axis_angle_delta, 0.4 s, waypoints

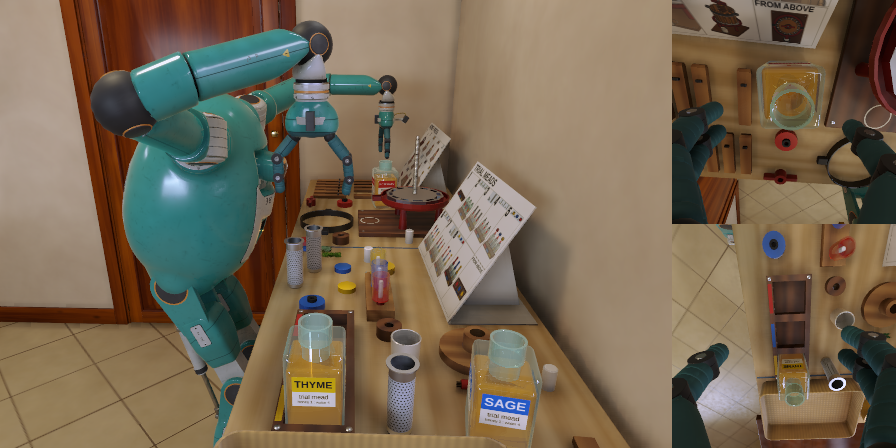R 307 -426 325, 1 0 -100, 100 1 1, 102, tips 0 -60 145, 12 59 147, -12 59 147. L 494 507 206, 1 -1 -100, 5 -100 1, 108, tips 0 63 145, 12 -62 147, -12 -62 147. Base. Camera 378 -1243 544, -4 94 -34, 100 4 0

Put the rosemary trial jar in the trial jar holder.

right position: 0.0 -0.1 -0.1; gripper: 10.2; thumb: 0.0 0.0 0.0; index: 0.0 0.0 0.0; middle: 0.0 0.0 0.0
left position: -0.3 -1.0 -5.6; rotation: -0.03 0.13 -0.99 2.2; gripper: 10.8; thumb: 0.0 0.0 0.0; index: 0.0 0.0 0.0; middle: 0.0 0.0 0.0
base: 0.0 0.0 0.0
